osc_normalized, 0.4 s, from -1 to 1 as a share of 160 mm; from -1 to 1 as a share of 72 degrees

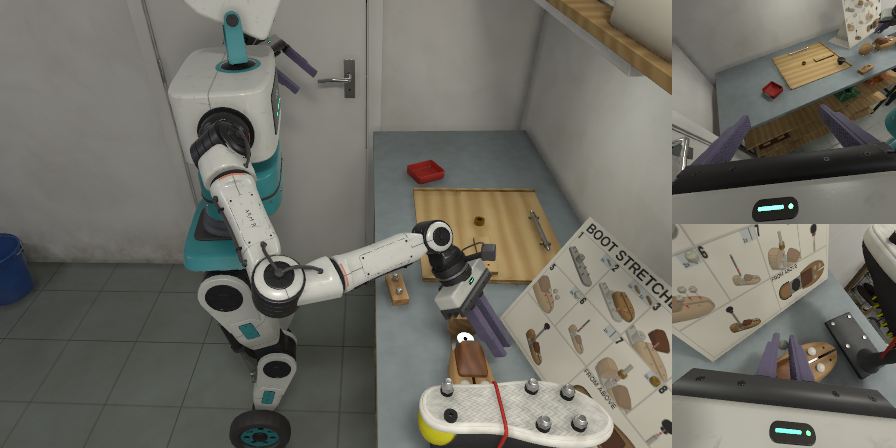R 570 -500 93, 50 -40 -77, -62 -78 0, 17. L 204 377 321, 74 -32 -59, -41 -91 -2, 128. Base. Camera 248 -1067 843, 2 80 -60, 100 -5 -4

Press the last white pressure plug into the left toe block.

[-0.220, -0.425, -0.052, 0.000, 0.000, -0.146, 1.00, 0.000, 0.000, 0.000, 0.000, 0.000, 0.000, -1.00, 0.000, 0.000, 0.000]
